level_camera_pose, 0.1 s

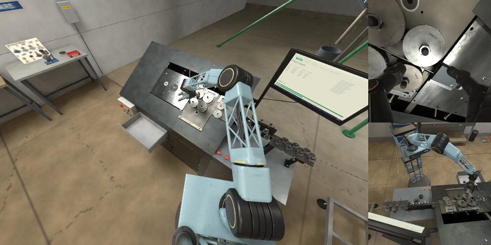R 73 820 935, 20 86 48, -98 15 14, 83, tips 0 -61 177, 30 125 157, 0 46 178, -30 125 157. Base. Camera 1940, 0 80 61, 100 0 0
R518705484520586548402515514083t500500500i500500500m500500500r500500500 B500500500

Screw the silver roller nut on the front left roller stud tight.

R518705483520587545404527491065t500509500m500488500
